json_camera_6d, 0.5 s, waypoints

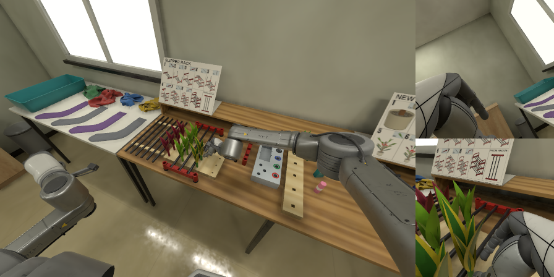R -10 74 828, -55 54 64, 18 -67 72, 10, tips 16 32 134, 17 68 135, 7 47 80, -11 44 71. L -554 88 564, -55 17 82, 63 73 28, 14, tips 15 -29 134, 17 -72 135, 7 -47 80, -11 -44 71. Base. Camera 713, 0 -73 -69
{"right": {"position": [-0.010, 0.074, 0.828], "rotation": [-0.816, -0.508, -0.276, 0.177, -0.675, 0.716], "gripper": 0.010, "thumb": [0.016, 0.032, 0.134], "index": [0.017, 0.068, 0.135], "middle": [0.007, 0.047, 0.080], "ring": [-0.011, 0.044, 0.071]}, "left": {"position": [-0.554, 0.088, 0.564], "rotation": [0.546, -0.665, 0.509, 0.629, 0.727, 0.275], "gripper": 0.014, "thumb": [0.015, -0.029, 0.134], "index": [0.017, -0.072, 0.135], "middle": [0.007, -0.047, 0.080], "ring": [-0.011, -0.044, 0.071]}, "base": [0.000, 0.000, 0.000]}

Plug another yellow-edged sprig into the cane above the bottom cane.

{"right": {"position": [-0.029, 0.091, 0.849], "rotation": [-0.813, -0.508, -0.285, 0.169, -0.675, 0.719], "gripper": 0.009, "thumb": [0.016, 0.032, 0.134], "index": [0.016, 0.069, 0.136], "middle": [0.007, 0.047, 0.081], "ring": [-0.011, 0.044, 0.071]}, "left": {"position": [-0.554, 0.088, 0.564], "rotation": [0.546, -0.665, 0.509, 0.628, 0.727, 0.276], "gripper": 0.014, "thumb": [0.015, -0.029, 0.134], "index": [0.017, -0.072, 0.135], "middle": [0.007, -0.047, 0.080], "ring": [-0.011, -0.043, 0.070]}, "base": [0.000, 0.000, 0.000]}
